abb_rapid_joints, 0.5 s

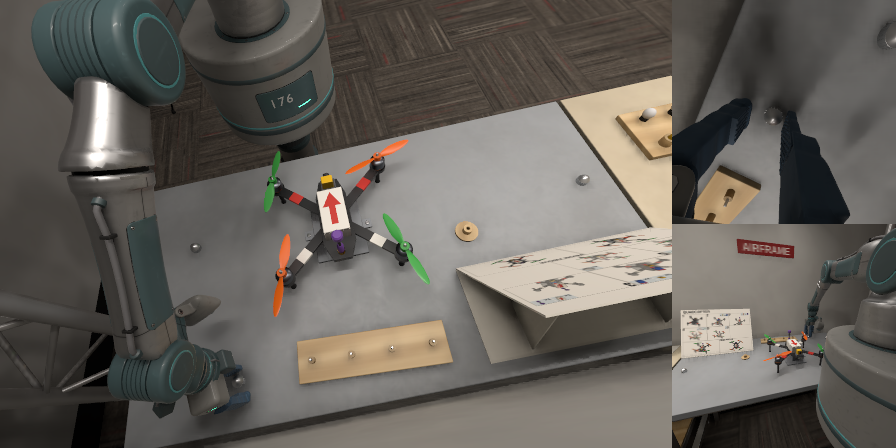R joints 31 81 51 0 48 -120, 647 -368 23, 0 -1 -100, -100 1 0, 41. Torso joints 338. Base. Camera 790 -118 684, -45 10 -89, 45 89 -12
MoveAbsJ [30.7,80.5,50.9,-0.4,48.2,-119.8], vmax, fine, tool0;
g_MoveTo 40.6;
Set_torso [338.5];
Set_base [0.0,0.0,0.0];

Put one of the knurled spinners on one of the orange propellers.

MoveAbsJ [30.7,82.5,48.3,-0.4,48.8,-119.8], vmax, fine, tool0;
Set_base [0.1,0.1,0.0];
